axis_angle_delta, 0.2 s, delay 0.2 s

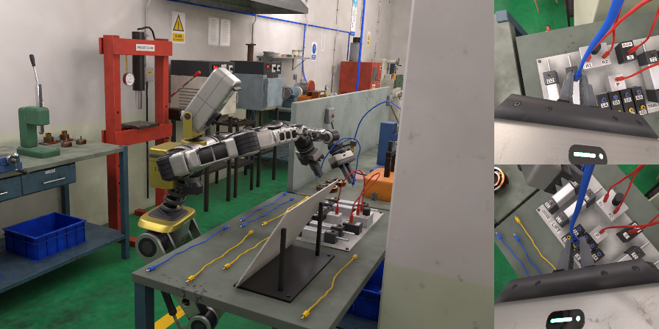R 529 156 205, 36 42 -83, 79 -61 4, 13. L 655 264 165, 53 -24 -81, -55 -83 -11, 13. Base. Camera 840 -1784 672, -30 93 -22, 95 31 4

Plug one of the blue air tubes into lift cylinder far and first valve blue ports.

right position: 3.5 3.4 -7.8; rotation: 0.87 -0.42 -0.24 10.6; gripper: 0.0
left position: 3.0 0.0 -4.2; rotation: -0.75 -0.41 0.52 12.4; gripper: 0.0
base: 0.0 0.0 0.0
